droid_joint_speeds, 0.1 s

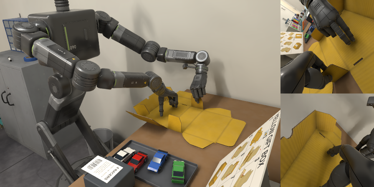R joints 66 -3 -94 59 76 -37 -25, 470 180 821, 15 -1 -99, 11 99 1, 96, tips 15 -12 123, 23 105 124, 6 106 125, -10 40 67, -21 39 60. L joints 51 26 -21 43 71 -83 -104, 586 296 850, 24 -1 -97, 2 100 0, 0, tips 15 -41 124, 17 -53 125, 6 -43 67, -10 -40 59, -21 -40 54. Torso joints 357. Base. Camera 970 -730 1390, -54 73 -41, 82 57 -5

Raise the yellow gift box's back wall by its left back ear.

[-0.03, -0.06, -0.01, -0.13, -0.05, 0.04, 0.07, 0.00, 0.000, 0.000, 0.000, 0.000, 0.000, 0.000, 0.000, 0.000, 0.000, 0.000, 0.000, 0.000, 0.000, 0.000, 0.000, 0.24, -0.12, -0.04, -0.45, -0.03, 0.01, -0.26, 1.00, 0.000, 0.000, 0.000, 0.000, 0.000, 0.000, 0.000, 0.000, 0.000, 0.000, 0.000, 0.000, 0.000, 0.000, 0.000, 0.000, 0.000, 0.000, 0.00]
